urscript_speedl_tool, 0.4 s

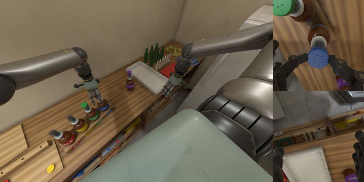R 267 558 446, 1 100 0, -85 1 -52, 126, tips 0 -75 145, 23 74 147, 0 74 147, -23 74 147. L -287 549 401, 1 100 -1, -30 1 95, 33, tips 0 26 144, 23 -78 145, 0 -25 146, -23 -78 145. Base. Camera 1655, 0 79 61, 100 0 0

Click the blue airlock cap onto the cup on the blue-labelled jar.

speedl(in_tool([0.000, 0.000, 0.000, 0.00, 0.00, 0.00]), a=5) # right
rq_move(0) # right
set_thumb([0.000, 0.000, 0.000]) # right
set_index([0.000, 0.000, 0.000]) # right
set_middle([0.000, 0.000, 0.000]) # right
set_ring([0.000, 0.000, 0.000]) # right
speedl(in_tool([0.002, 0.001, 0.025, 0.00, 0.00, 0.00]), a=5) # left
rq_move(218) # left
set_thumb([0.000, 0.000, 0.000]) # left
set_index([0.000, 0.000, 0.000]) # left
set_middle([0.000, 0.000, 0.000]) # left
set_ring([0.000, 0.000, 0.000]) # left
set_base([0.000, 0.000, 0.000])
